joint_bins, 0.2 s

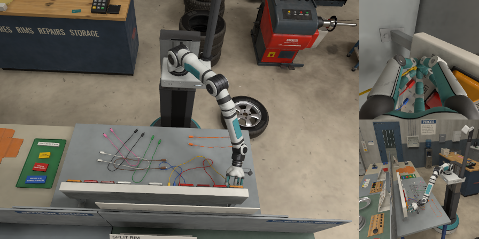R joints -37 73 67 79 -38 -11, 779 352 998, 83 -13 -54, 34 -65 68, 4, tips 0 -16 145, 6 -7 141, 4 3 140, -4 8 142, -14 3 144. Torso joints 895. Base. Camera 1205 5 2393, -55 1 -84, -3 100 4

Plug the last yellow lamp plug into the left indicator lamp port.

128 128 128 128 128 128 10 128 125 131 131 126 131 130 130 131 126 131 132 124 128 133 128 128 128 128
